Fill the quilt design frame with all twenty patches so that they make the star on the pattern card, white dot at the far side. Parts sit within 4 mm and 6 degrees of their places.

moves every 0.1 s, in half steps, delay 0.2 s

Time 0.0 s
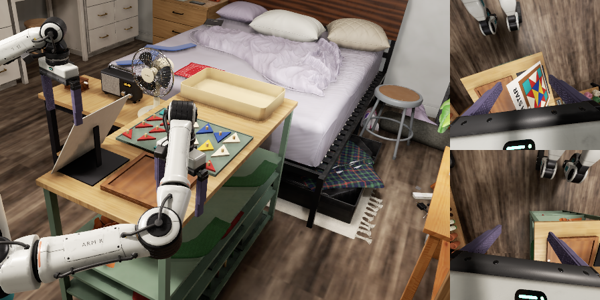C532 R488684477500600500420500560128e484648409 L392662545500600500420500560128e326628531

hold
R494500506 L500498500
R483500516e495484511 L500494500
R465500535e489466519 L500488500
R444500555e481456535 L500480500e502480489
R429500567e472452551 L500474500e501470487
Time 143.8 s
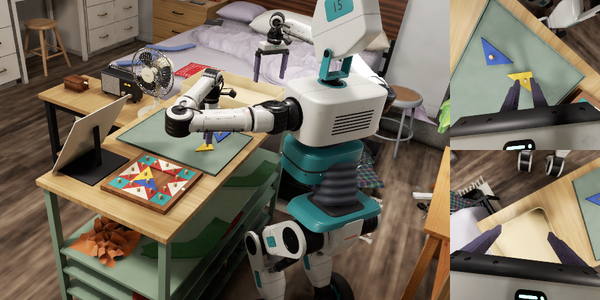C532 R567684710500600500412500453128e637635690 L503716617500600500531500405027e480659546

L501528498
L500514500500500500473
hold
hold
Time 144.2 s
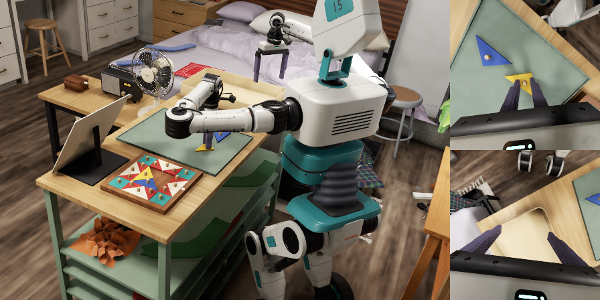C532 R567684710500600500412500453128e637635690 L503722617500600500531500405027e480659545

L500500500
hold
hold
L500498500
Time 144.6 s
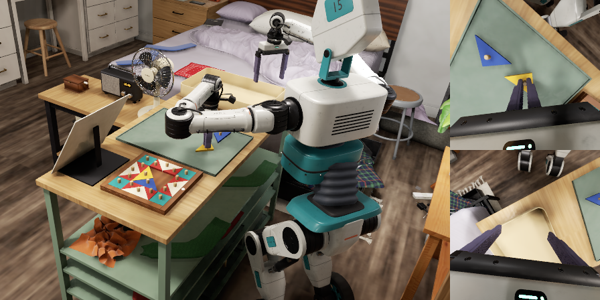C532 R567684710500600500412500453128e637635690 L503722617500600500531500405010e480660545

L500488500
L498474499
L496464495
L492458486500498500500
L486462473500488500500
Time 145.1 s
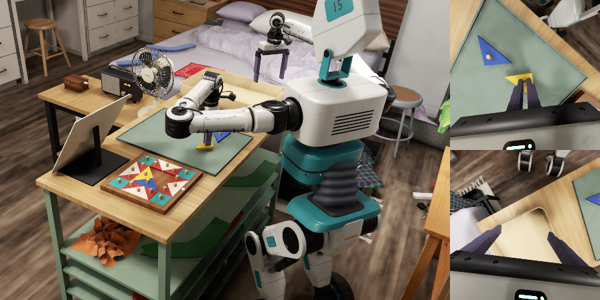C532 R567684710500600500412500453128e637635690 L502718616500600500531500405010e480659545

L479472462500472500500
L472482450500448500500
L467490443500426500500
L466496440498416499500e529500433
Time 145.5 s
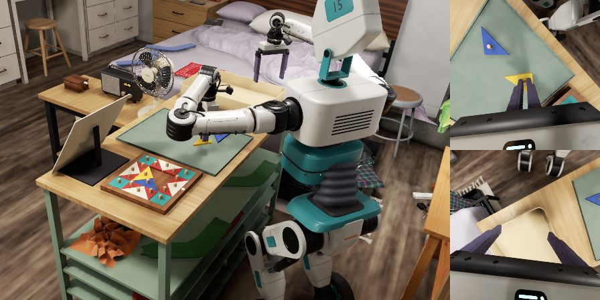C532 R567684710500600500412500453128e637635690 L499711610500600500546501411010e482657539

L465498442498414499500e530502439
L467500443500414500500e532504442
L468500441500416500500
L466500440499416502500
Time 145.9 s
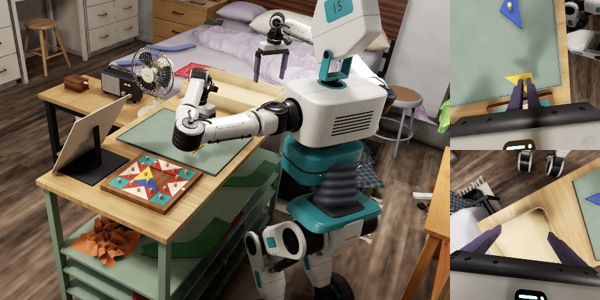C532 R567684710500600500412500453128e637636690 L491710597500600500590500456010e489657524

L465500442497414501500
L465500442498414499500
L466500440500416500500e540502457
L466500440499416502500
